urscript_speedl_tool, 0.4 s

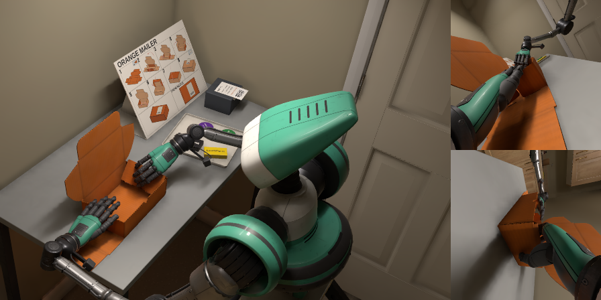R -108 1321 1421, -64 76 9, -34 -17 -92, 38, tips 15 36 125, 21 93 125, 4 85 126, -12 80 122, -28 61 109. L -205 1357 1195, 34 78 52, -32 62 -72, 27, tips 48 -106 74, 27 -143 97, 4 -153 102, -18 -145 98, -40 -124 84. Base. Camera 2158, 8 64 77, 99 -12 0

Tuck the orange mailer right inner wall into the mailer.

speedl(in_tool([0.001, -0.001, 0.000, 0.00, 0.00, 0.00]), a=5) # right
rq_move(245) # right
set_thumb([0.008, 0.070, -0.035]) # right
set_index([0.001, -0.048, 0.000]) # right
set_middle([0.002, -0.026, -0.005]) # right
set_ring([0.000, -0.003, 0.000]) # right
set_little([0.000, 0.064, 0.001]) # right
speedl(in_tool([0.000, 0.000, 0.000, 0.00, 0.00, 0.00]), a=5) # left
rq_move(179) # left
set_thumb([0.007, 0.002, -0.002]) # left
set_index([0.000, 0.000, 0.000]) # left
set_middle([0.000, 0.000, 0.000]) # left
set_ring([0.000, 0.000, 0.000]) # left
set_little([-0.002, 0.002, 0.000]) # left
set_base([0.000, 0.000, -0.002])
